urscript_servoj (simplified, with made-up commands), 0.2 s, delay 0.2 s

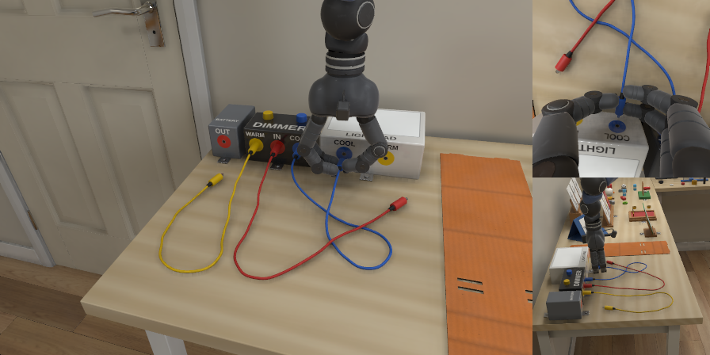R joints 104 16 -124 84 -64 19 49, 849 -70 795, -5 -1 -100, -30 95 0, 5, tips 0 -15 157, 15 12 159, -15 13 160. Torso joints 612. Camera 269 -295 1191, 70 46 -55, 51 -86 -7
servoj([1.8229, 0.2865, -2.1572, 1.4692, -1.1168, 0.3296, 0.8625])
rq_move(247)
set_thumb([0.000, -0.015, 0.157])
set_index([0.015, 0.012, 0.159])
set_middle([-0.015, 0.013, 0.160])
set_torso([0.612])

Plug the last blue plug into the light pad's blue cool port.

servoj([1.8207, 0.2765, -2.1590, 1.4455, -1.1087, 0.3231, 0.8366])
rq_move(255)
set_thumb([0.000, 0.002, 0.147])
set_index([0.015, -0.003, 0.151])
set_middle([-0.015, -0.002, 0.152])
